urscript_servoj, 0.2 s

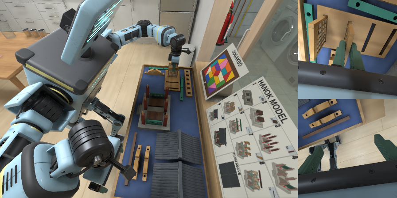R joints 147 73 -91 118 109 -107 49, 402 -363 1030, 0 0 -100, -1 -100 0, 110. L joints 122 65 -88 103 91 -93 46, 502 380 894, 0 -1 -100, 15 -99 1, 11. Torso joints 350. Base. Camera 549 -438 1506, -18 62 -76, 96 27 -1
servoj([2.5696, 1.2737, -1.5847, 2.0668, 1.9012, -1.8689, 0.8523]) # right
rq_move(0) # right
servoj([2.1301, 1.1429, -1.5324, 1.7909, 1.5941, -1.6180, 0.7993]) # left
rq_move(229) # left
set_torso([0.350])
set_base([0.000, 0.000, 0.0000])

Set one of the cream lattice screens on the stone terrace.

rq_move(255) # left
set_base([0.000, 0.000, 0.0001])
